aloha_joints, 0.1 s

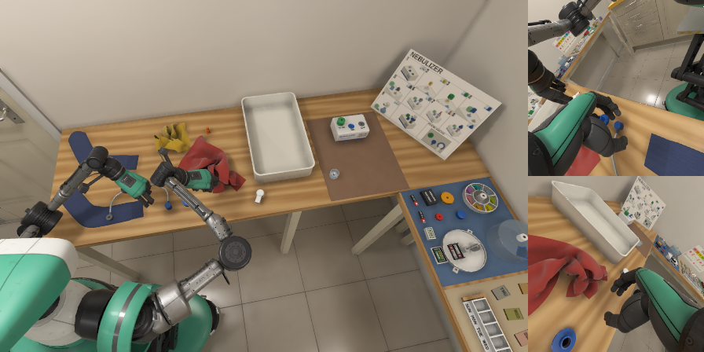R joints 93 49 -75 109 53 -115 106, 526 -241 992, 1 1 -100, 53 -85 0, 39, tips 15 20 124, 24 73 125, 7 74 125, -10 40 66, -22 39 60. L joints 66 16 -42 96 85 -100 -41, 438 -25 982, 0 1 -100, 32 95 1, 40, tips 15 -19 124, 24 -74 125, 6 -74 126, -10 -40 66, -22 -39 60. Torso joints 220. Base. Camera 68 -531 1997, 47 6 -88, 16 -99 1
[1.160, 0.272, -0.735, 1.672, 1.480, -1.750, -0.724, 0.41, 0.015, -0.019, 0.124, 0.024, -0.074, 0.125, 0.006, -0.074, 0.126, -0.010, -0.040, 0.066, -0.022, -0.039, 0.060, 1.622, 0.857, -1.305, 1.899, 0.932, -2.006, 1.848, 0.40, 0.015, 0.020, 0.124, 0.024, 0.073, 0.125, 0.007, 0.074, 0.125, -0.010, 0.040, 0.066, -0.022, 0.039, 0.060, 0.220, 0.000, 0.000, 0.000]

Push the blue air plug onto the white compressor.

[1.162, 0.270, -0.737, 1.670, 1.479, -1.750, -0.723, 0.41, 0.015, -0.019, 0.124, 0.024, -0.074, 0.125, 0.006, -0.074, 0.126, -0.010, -0.040, 0.066, -0.021, -0.039, 0.060, 1.621, 0.859, -1.304, 1.899, 0.933, -2.004, 1.846, 0.41, 0.015, 0.020, 0.124, 0.024, 0.073, 0.125, 0.007, 0.074, 0.125, -0.010, 0.040, 0.066, -0.021, 0.039, 0.060, 0.220, -0.013, 0.037, -0.001]
